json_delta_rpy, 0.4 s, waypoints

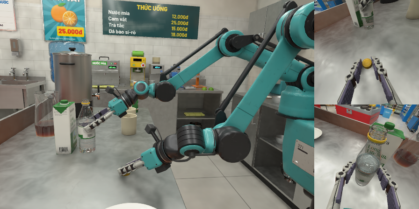R 928 -206 990, 82 20 -53, 24 -97 0, 62. L 773 -15 903, 63 -52 -57, -64 -77 0, 30. Camera 768 596 1246, -14 -97 -21, -99 13 4

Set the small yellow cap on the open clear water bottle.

{"right": {"position": {"x": -6.6, "y": 1.4, "z": 3.7}, "grip": 0.47}, "left": {"position": {"x": -1.8, "y": 0.4, "z": 8.1}, "rotation": {"roll": 0.0, "pitch": -0.1, "yaw": 0.0}, "grip": 0.00}}
